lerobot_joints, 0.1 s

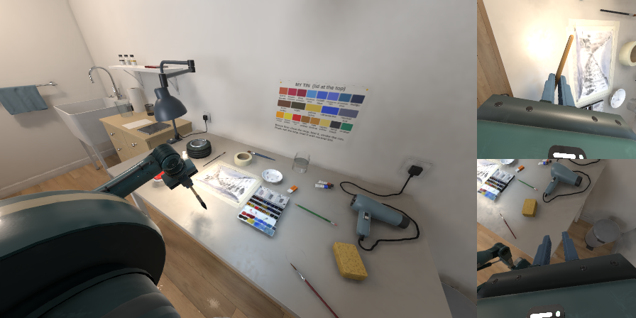R joints 1 39 38 127 78 -102 152, 384 -365 243, 57 42 -70, 65 -76 8, 23. L joints -18 59 24 119 48 -87 84, 384 492 128, 38 21 -90, 90 -32 30, 8. Torso joints 367. Base. Head 35 33. Camera 102 51 565, 69 48 -55, 57 -82 0
{"right_j1.pos": 1.1, "right_j2.pos": 39.3, "right_j3.pos": 38.1, "right_j4.pos": 126.8, "right_j5.pos": 77.6, "right_j6.pos": -101.7, "right_j7.pos": 151.6, "right_grip.pos": 21, "left_j1.pos": -18.4, "left_j2.pos": 58.5, "left_j3.pos": 24.3, "left_j4.pos": 118.8, "left_j5.pos": 47.6, "left_j6.pos": -86.7, "left_j7.pos": 84.5, "left_grip.pos": 8, "t1.pos": 367.4, "forward.pos": 0.0, "left.pos": 0.0, "turn_left.pos": 0.0, "pan.pos": 34.8, "tilt.pos": 33.2}

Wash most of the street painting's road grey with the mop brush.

{"right_j1.pos": 1.1, "right_j2.pos": 39.3, "right_j3.pos": 38.0, "right_j4.pos": 126.7, "right_j5.pos": 77.6, "right_j6.pos": -101.7, "right_j7.pos": 151.6, "right_grip.pos": 21, "left_j1.pos": -13.0, "left_j2.pos": 62.3, "left_j3.pos": 17.7, "left_j4.pos": 115.6, "left_j5.pos": 48.3, "left_j6.pos": -85.8, "left_j7.pos": 83.3, "left_grip.pos": 0, "t1.pos": 367.4, "forward.pos": 0.1, "left.pos": -0.2, "turn_left.pos": 0.0, "pan.pos": 34.6, "tilt.pos": 33.2}
